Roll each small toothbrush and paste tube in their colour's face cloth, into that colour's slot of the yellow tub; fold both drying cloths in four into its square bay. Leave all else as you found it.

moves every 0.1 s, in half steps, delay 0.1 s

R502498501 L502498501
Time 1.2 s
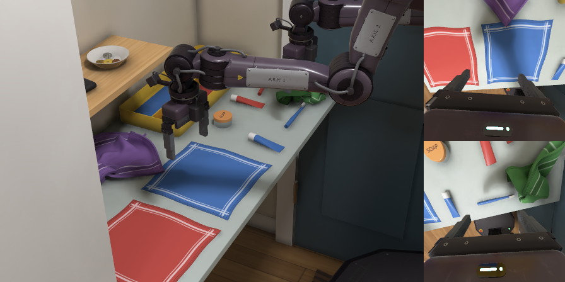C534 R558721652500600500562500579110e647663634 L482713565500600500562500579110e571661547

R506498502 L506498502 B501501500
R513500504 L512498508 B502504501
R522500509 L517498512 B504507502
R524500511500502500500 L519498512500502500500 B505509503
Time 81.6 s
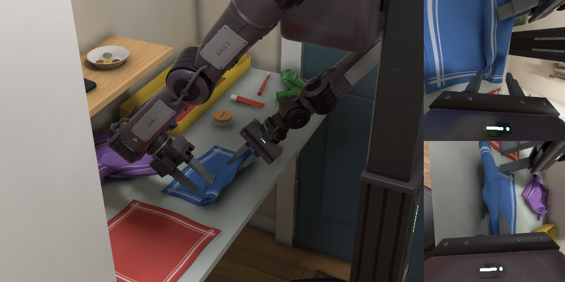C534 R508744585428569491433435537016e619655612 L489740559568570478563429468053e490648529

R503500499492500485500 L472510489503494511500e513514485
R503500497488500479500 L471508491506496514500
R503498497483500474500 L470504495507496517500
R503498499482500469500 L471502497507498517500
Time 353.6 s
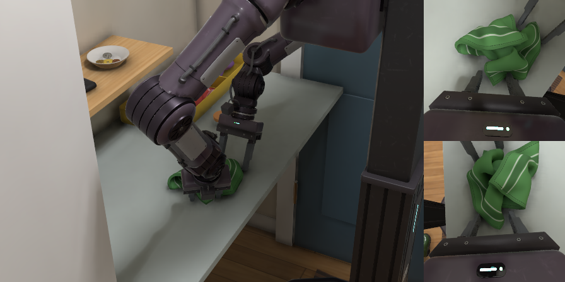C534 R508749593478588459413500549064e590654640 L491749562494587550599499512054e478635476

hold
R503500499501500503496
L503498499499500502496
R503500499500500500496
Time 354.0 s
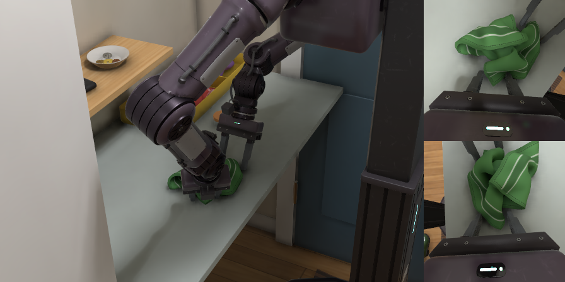C534 R509749593477588459413499549056e590654641 L490749562494587550599500512046e478635476

L503500499500500500496
R500498500500500500496
L502498501500500500496
R500498500500500500496
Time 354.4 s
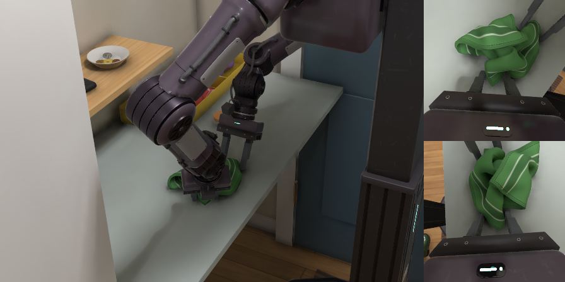C534 R508749593477588459413500549048e590654641 L491749562494587549599500512038e478635476

R503500499 L500498500500500500496
R503500499500500500496
L500500500500500500496
R502498501500500500496
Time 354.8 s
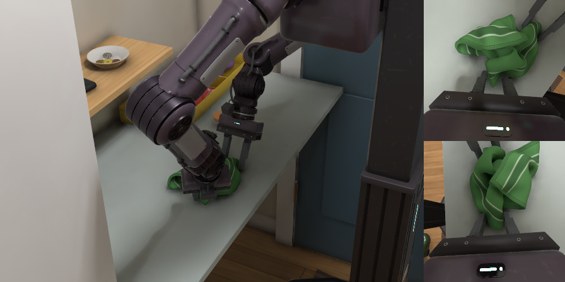C534 R508749593477588459413500549040e590654640 L490749562494587549599500512030e478635476

L503500499502500501496
R500498500500500500496 L503498499
L503498499500500500496
R503500499500500500496
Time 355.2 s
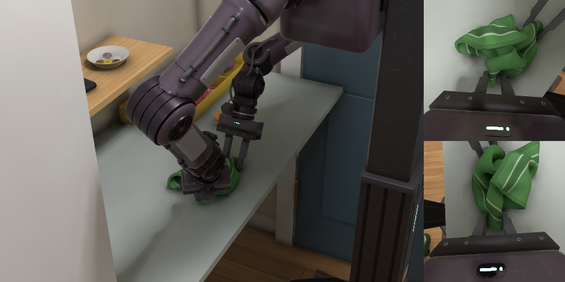C534 R508749593477589459413500549032e590654640 L491749562494586550599499512022e478635476

L502500501499500502496
R502500501499500502496
L502500501500500500496
R502498501500500500496
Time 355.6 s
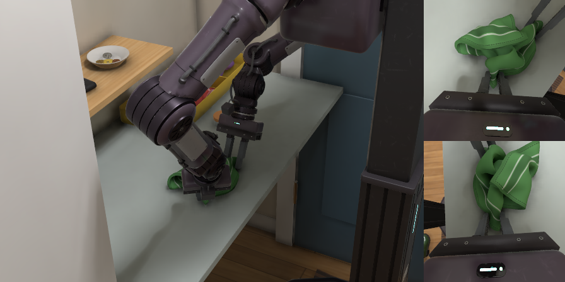C534 R508749593477588459413500549024e590654641 L491749562494587550599500512014e478635476

L500498500500500500496
R501498498500500500496
L501498498500500500497
R503500499500500500496
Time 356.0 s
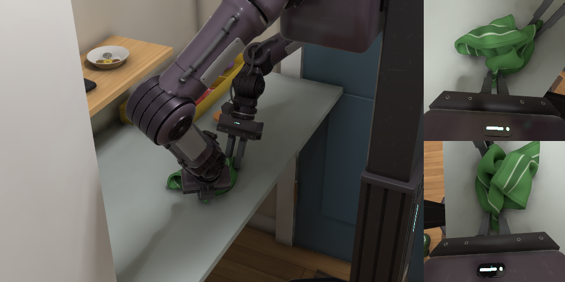C534 R508749593477588459413500549016e590654640 L490749562494587550599500512006e478635476

L502500501500500500497
R502500501500500500497 L502500501
hold
R502498501500500500497
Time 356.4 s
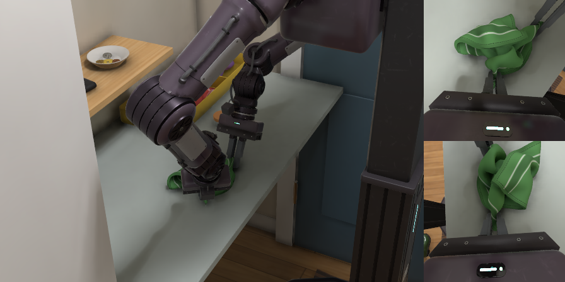C534 R508749593477588459413500549009e590654640 L490749562494587550599500512005e478635476

hold
L503498499500500500506
hold
hold
hold
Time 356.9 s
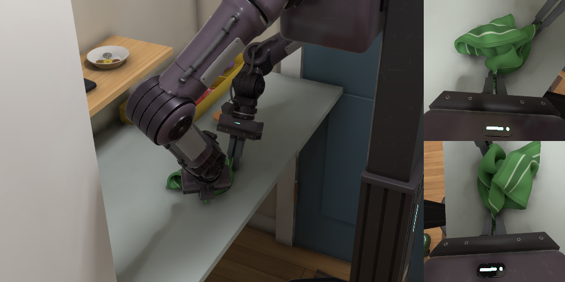C534 R509749593477588459413500549006e590654641 L491749562494587550599500512005e478635476

hold
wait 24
R502486501503506499500 L503486499497498501500
R502470501503512499500 L503470497496498501500
R504456499503516497500 L503456497496496499500
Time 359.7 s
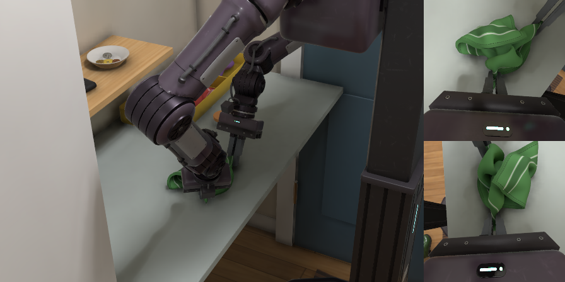C534 R508746593476589461415500553006e592654641 L491746562494587548599500513005e478633474

R506448500504520495500 L502448494494494498500
R504446499504522495500 L504446493492496498500e486470485
R506448500504522495500 L504446495494496498500
R504446501503522497500 L502446494494494498500
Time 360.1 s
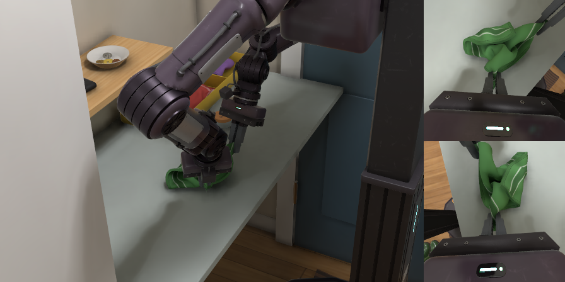C534 R509734593474591468425501566006e597652642 L491734561493589544599499517005e476627470

R506446500504522495500 L502446492492494500500
R506446500504522495500 L504446495492494500500
R506446500504522495500 L504446495494494498500
R506446500504522495500 L504446495494494498500
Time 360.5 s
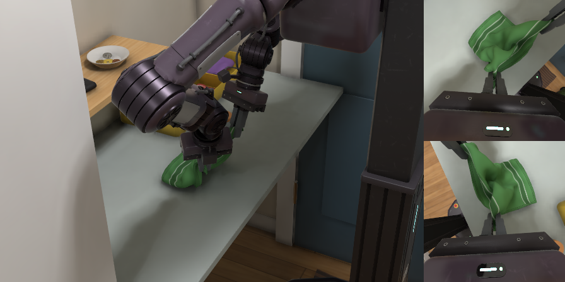C534 R510722593472593475437502578006e601652642 L491722559492592539598499521005e475622466

R504446499504522495500 L504446495492494498500
R504446499504522495500 L504446495492494498500e486478504
R506446500504522495500 L504446495492496498500e486480506
R506446500504522495500 L504446493492496498500
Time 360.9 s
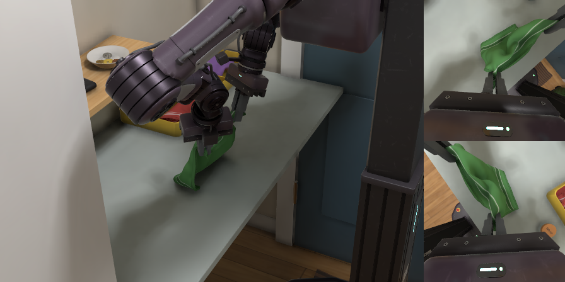C534 R511710593472594482451502587006e600653639 L492710558492594534597499525005e473617466

R504446499504520495500e457514491 L504448493492494500500
R503452497503518497500e432490536 L502456494494494500500
R501462498501514496500e416464577 L501464496496496499500
R504470501501512496500e403436598 L503468499496498499500
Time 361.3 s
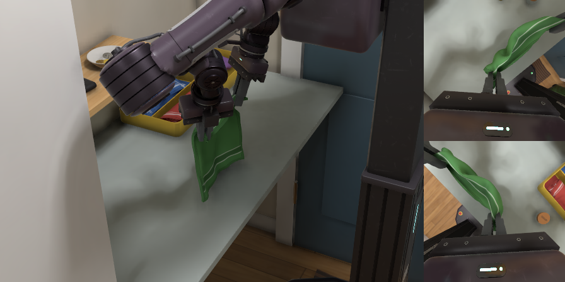C534 R511700593472595488463501593005e588651646 L492700557492595530596499529005e471615467

R508470502502514494500e394418593 L503466499494496498500
R510466503502514494500e395408576 L505464497494496498500
R510466503502514494500e403408556 L506466495496496501500
R510472503502512494500e422422535 L504472495496496501500
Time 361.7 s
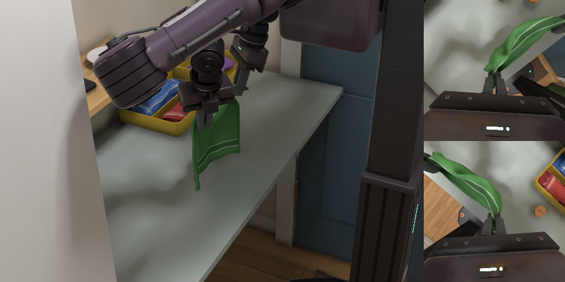C534 R512693593473596492474500596006e566633662 L492693556492596526595500531005e468613470

R508480502501510496500e444442518 L504478495
Re472468508
hold
R504498501
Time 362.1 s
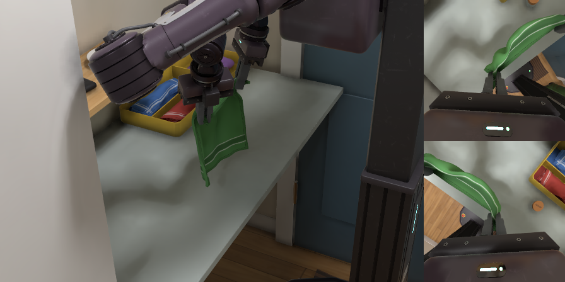C534 R513690594475597494478500597006e559625665 L492690556492596525595500532005e467613471

hold
hold
hold
hold
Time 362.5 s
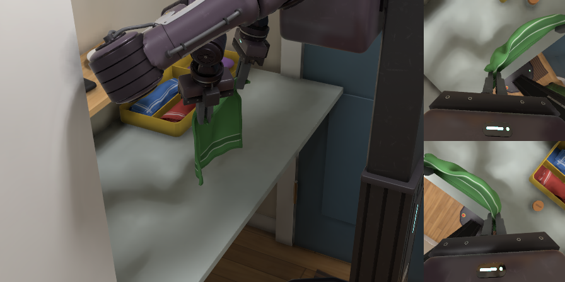C534 R513690594475597494478500597006e559625665 L492690556492596525595500532005e467613471

hold
hold
hold
hold
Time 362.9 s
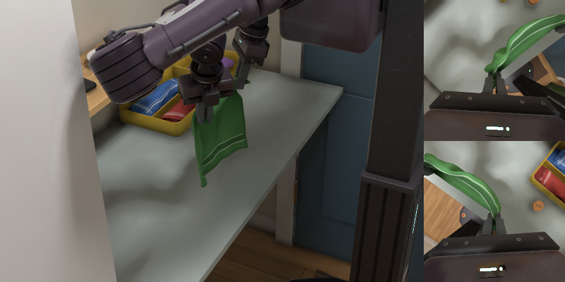C534 R513690594475597494478500597006e559625665 L492690556492596525595500532005e467613471

hold
hold
hold
hold
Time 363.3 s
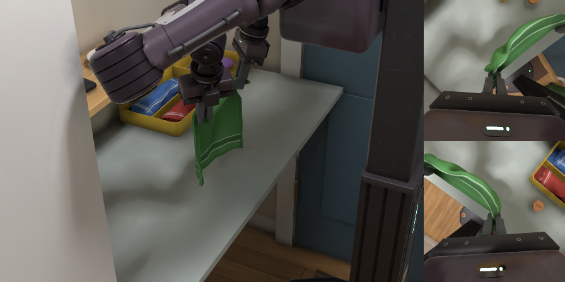C534 R513690594475597494478500597006e559625665 L492690556492596525595500532005e467613471

hold
hold
hold
hold
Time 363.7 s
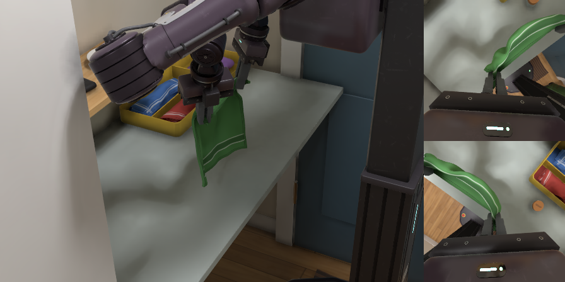C534 R513690594475597494478500597006e559625665 L492690556492596525595500532005e467613471

hold
hold
hold
hold
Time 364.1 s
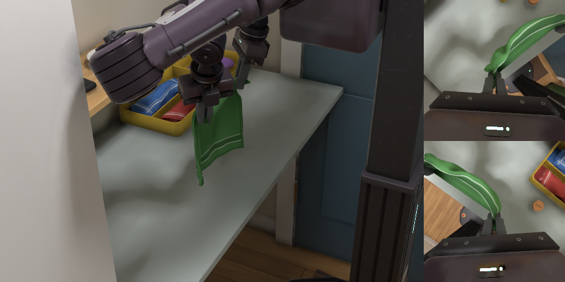C534 R513690594475597494478500597006e559625665 L492690556492596525595500532005e467613471

hold
hold
hold
hold
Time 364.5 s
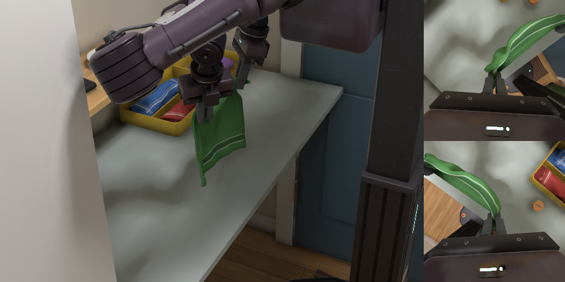C534 R513690594475597494478500597006e559625665 L492690556492596525595500532005e467613471

hold
hold
hold
hold
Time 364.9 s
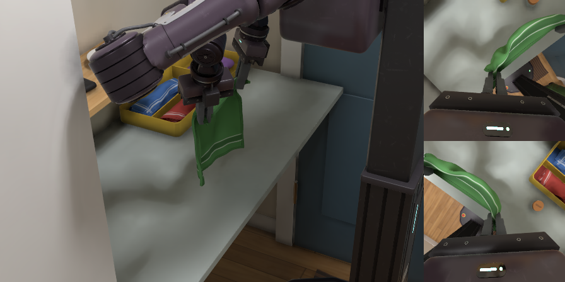C534 R513690594475597494478500597006e559625665 L492690556492596525595500532005e467613471

hold
hold
hold
hold
R502510501 L503508499
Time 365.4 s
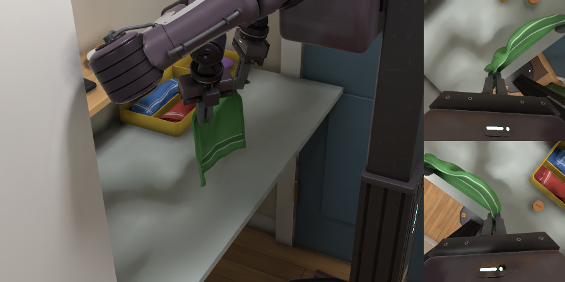C534 R513690594475597494478500597006e559625665 L492690556492596525595500532005e467613471

R504522501e503496499 L503520499
R506530500e501492503 L503530497
R504536499502500501500e508502502 L503536497
R504538501e515510500 L505540497
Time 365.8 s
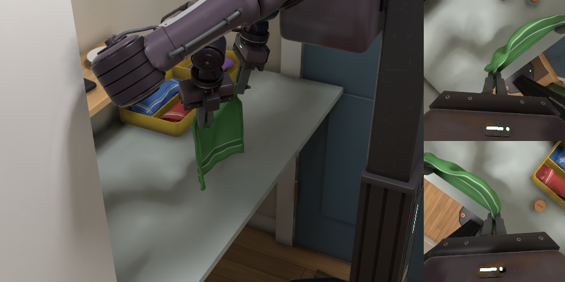C534 R513695594475597494478500597006e560625665 L493695556492597525595500532005e469615470

R502538501e517512499 L503540499
R499538504 L497538501
R491538508 L492536506
R486536512499500502500e521512500 L485534508
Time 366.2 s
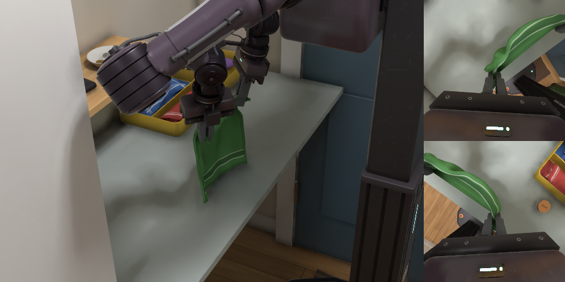C534 R513704594475597495477500597006e564627665 L492704556492597525595500532005e470618470

R481530515 L480530511502500501500
R477528514 L477528512
R474526515499502502500 L475526513
R476526516499500504500 L475526513502500501500
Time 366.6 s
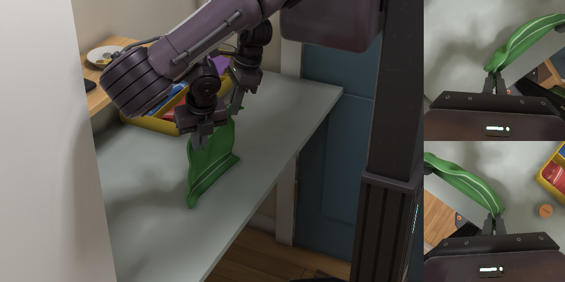C534 R508711597474596494477500597006e566629665 L487711558492596526595500532005e470620472

R476526516 L474526515
R476528516 L475526513501500503500
R477528514499502502500 L475526513
R477526514 L475528513502498501500
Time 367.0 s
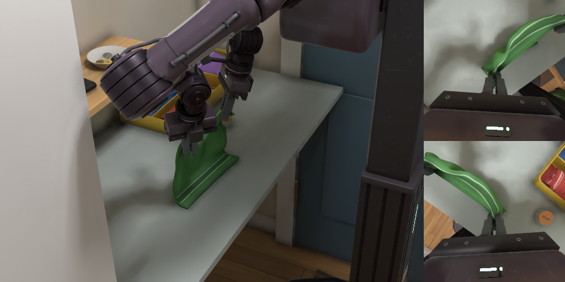C534 R502717600473596493477500597006e565630664 L481717562491596527595500532005e470622474

R476526516501500503500 L475528513
R474526517501500503500 L475526513501500503500
R474526515 L475524513501500503500e494506519
R479524514499500504500 L477524514502500501500e494504519
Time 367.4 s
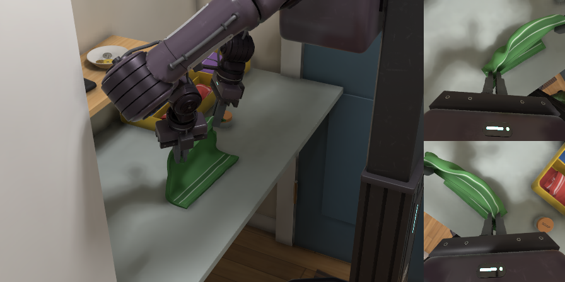C534 R496724603471596494478500597006e564631663 L476723565491596528595500532005e469624478

R481520513 L479520512502500501500
R486516510 L487516509
R492510506 L491510503
R495504503 L496504501
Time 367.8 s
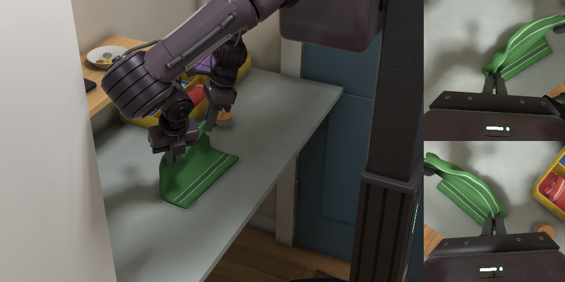C534 R492728606470595493477500597006e563632662 L471728568491595529595500532005e469625480

hold
hold
hold
R509504499 L508504496
R516508495501502498500 L513510493498502499500
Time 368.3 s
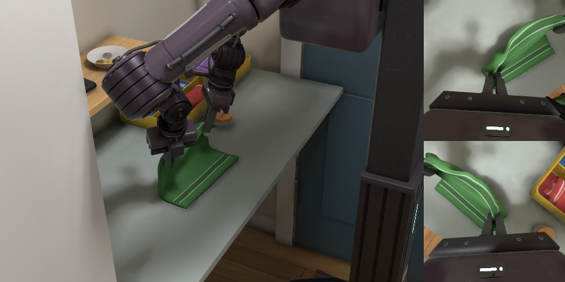C534 R492728606470595493477500597006e563632661 L471728568491595529595500532005e469625480

R523512488501504496500e492504493 L518512489496504501500
R526514485502502494500e490506493 L521514488494504500500
R525516487502502494500 L521516486494504498500
R525516487502504494500 L521518486494504498500
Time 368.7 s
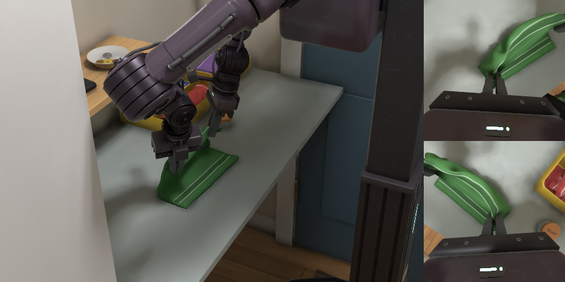C534 R496732603473596494479500598006e562634660 L475732566492596526596500529005e470627481

R525516487502502494500 L521518488494504498500
R524518489502502494500 L521520488494504498500
R524520489502502494500 L518520489494504500500
R523522488 L518520489496504501500
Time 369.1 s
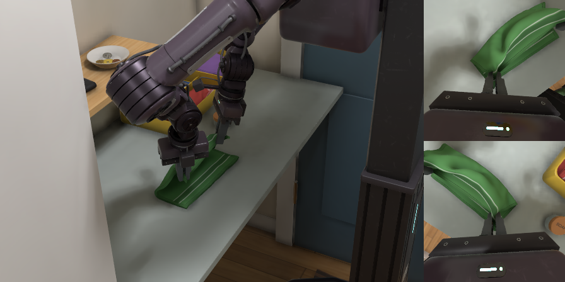C534 R501736600477597495480500598006e562636658 L479736563494597522596500526005e471629482

R520522489501502496500 L516522490496502499500
R519524491501502496500 L516524490496502499500
R519526491501500496500 L516524490496504499500
R517526493501500496500 L513522491496504499500
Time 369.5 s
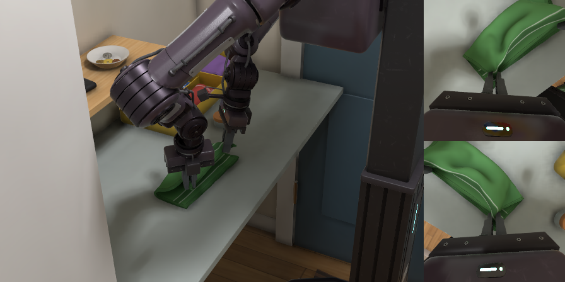C534 R505741598480598496481500598006e562639655 L482742561495598520597500524005e472632484

R515522492501500496500 L513520493496502501500e500506515
R514520494 L511520493
R512516495501500498500 L508514494
R509510497 L508510494498502499500
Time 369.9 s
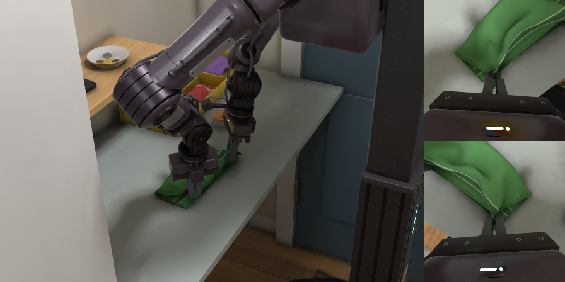C534 R508746596482598497481500598006e562641653 L485746560496598518597500523005e473633486

R506504500
hold
hold
hold
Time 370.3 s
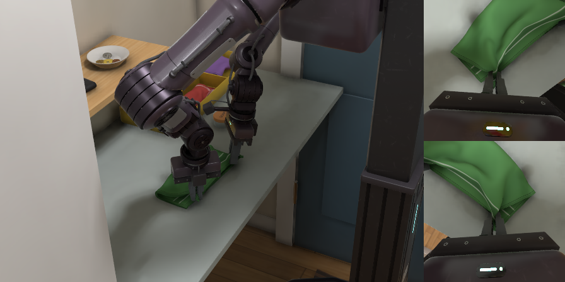C534 R509747596483598496481500598006e562641653 L485747559496598517598500522005e473634486

R504500499500502500500 L497500501
R508500496500504500500 L495500503
R508498496502506501500 L493498502500502500500
R508498496503506499500 L493498502500504500500
hold
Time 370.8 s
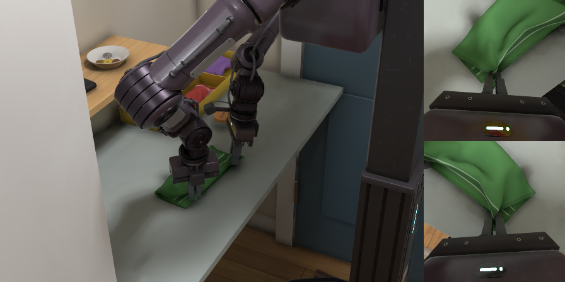C534 R510747595482598497484500599006e563642653 L484747560497598517598500521005e472634487

hold
hold
R502500501500500500540 L502500501499500502540
R502500501500500500540 L503500499499500502540
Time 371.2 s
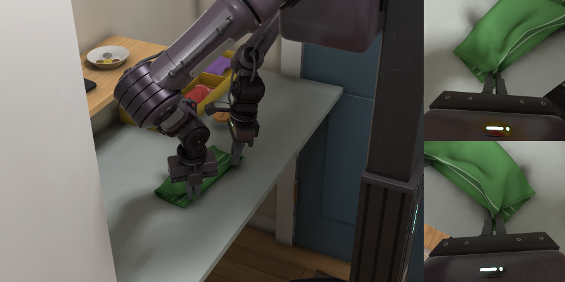C534 R510747595483599498484500599006e563642652 L484747560496598517598500521005e472634487

R502500501500500500540 L503498499500500500540
R502498501500500500540 L501498498500500500540
R502498501500500500540 L502498501500500500535
R500498500500500500540e493496502
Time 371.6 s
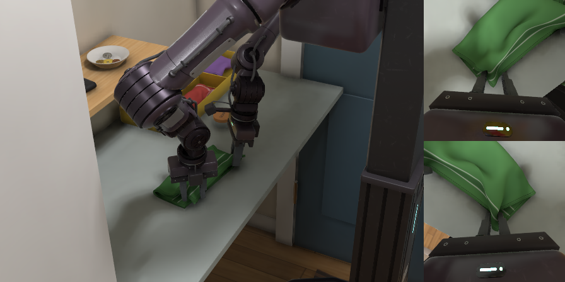C534 R510747595483599498484500599030e563642653 L484747560496598517598500521045e472634487

Re491496501
hold
hold
hold
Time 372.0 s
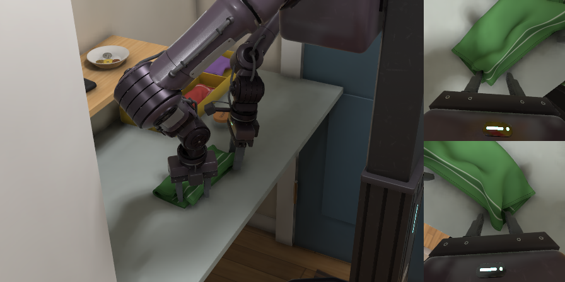C534 R510747595483599497484500599056e562642653 L484747560496598517598500521055e472634487

hold
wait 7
R504476501 L503484499
R504454499500502500500 L503468499
R495444496500510500500 L501454496
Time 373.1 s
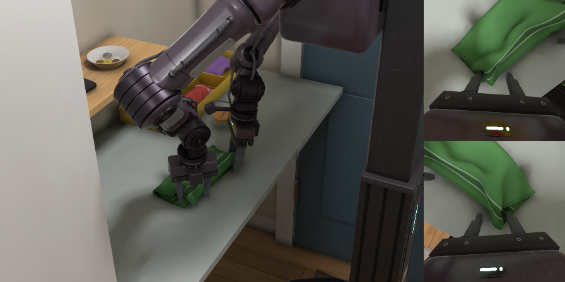C534 R510744595483599497484500599056e563640654 L484745560497598517598500521055e472632485

R483446493499518497500 L500448492
R473466487498526493500 L492448485502502501500
R469488484499528491500 L486456477502504501500e490466472
R480498490499518496500 L491476482
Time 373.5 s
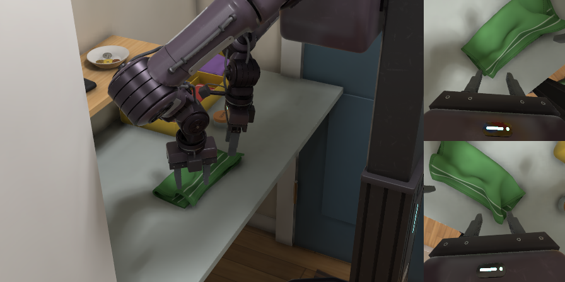C534 R506735593486599499500501600056e561643651 L483734557496598518598500520055e470626479

L499492496
hold
R504498501500500500500
hold
